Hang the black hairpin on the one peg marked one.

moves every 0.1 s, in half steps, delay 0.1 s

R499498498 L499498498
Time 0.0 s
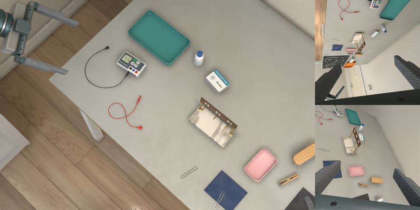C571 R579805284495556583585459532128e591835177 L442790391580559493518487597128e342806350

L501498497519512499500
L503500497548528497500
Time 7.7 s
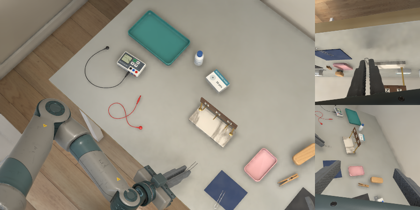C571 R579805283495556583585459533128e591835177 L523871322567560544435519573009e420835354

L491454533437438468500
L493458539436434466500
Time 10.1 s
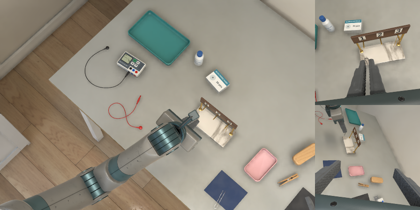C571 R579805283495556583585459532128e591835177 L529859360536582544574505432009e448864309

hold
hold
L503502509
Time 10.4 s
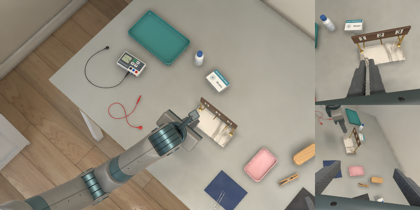C571 R579805283495556583585459533128e591835177 L529859360535582545574504433009e449864309

L510506520500498500500
L517508528499496498500
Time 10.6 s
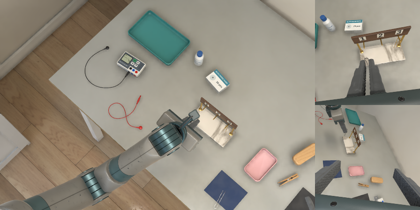C571 R579805283495556583585459532128e591835177 L530859360536582545574505433009e449864309

L519508529
L518506525
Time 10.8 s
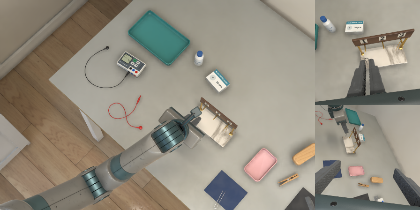C571 R579805283495556583585459532128e591835177 L531860363535582545575504434009e450863309

L515502522502498499500
L514502520
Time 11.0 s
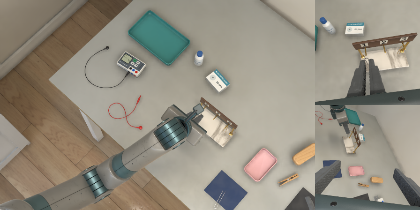C571 R579805284495556583585459532128e591835177 L533861365535582545575504434009e450862310

L514504520
L512506515
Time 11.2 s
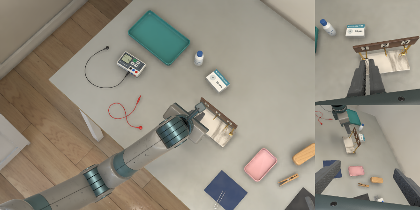C571 R579805283495556583585459532128e591835177 L534861367535582546576504435009e451861311

L508508510499500498500
hold
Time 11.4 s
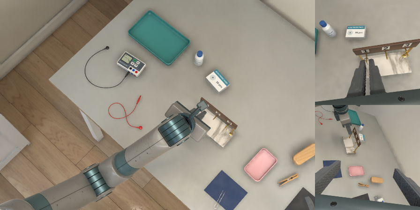C571 R579805283495556583585459532128e591835177 L536862368535582546576505435009e452861311

L499504503
L498502501
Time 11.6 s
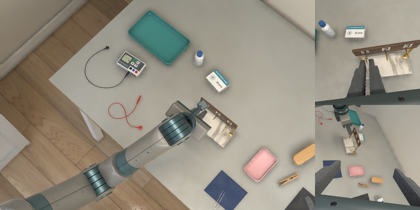C571 R579805283495556583585459532128e591835177 L536863368535582546576504435009e452861311

hold
hold
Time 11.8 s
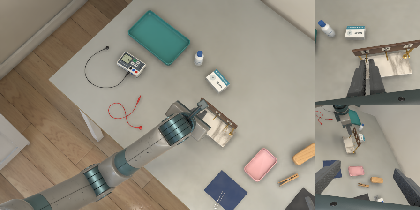C571 R579805283495556583585459532128e591835177 L536863369535582546576504435009e451861311

hold
L497498499500500500517
L497496497
